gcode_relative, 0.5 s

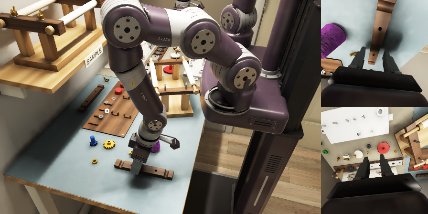R 311 -415 200, 0 0 -100, 0 100 0, 32. L 304 297 30, 26 1 -97, -1 100 1, 51. Base. Camera 101 801 700, 19 -76 -63, -97 -26 1

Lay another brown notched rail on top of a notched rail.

T1 G91 G1 X0.5 Y0.3 Z-0.1
T2 G91 G1 X1.8 Y0.1 Z-15.5
